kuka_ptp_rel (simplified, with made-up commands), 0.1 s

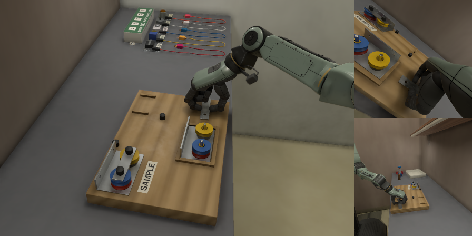R joints 55 16 73 30 -67 -56, 487 -392 34, 0 0 -100, 100 -8 0, 10, tips 22 35 129, 24 75 131, 8 53 85, -13 48 76. Torso joints 791. Base. Camera 543 410 633, 3 -78 -62, -100 -6 3

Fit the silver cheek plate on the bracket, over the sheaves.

PTP_REL {A1 0.01, A2 -0.01, A3 0.12, A4 -0.02, A5 -0.10, A6 0.05}
GRIP(0.0)
SET_index({index_x 0.0, index_y -1.0, index_z -0.3})
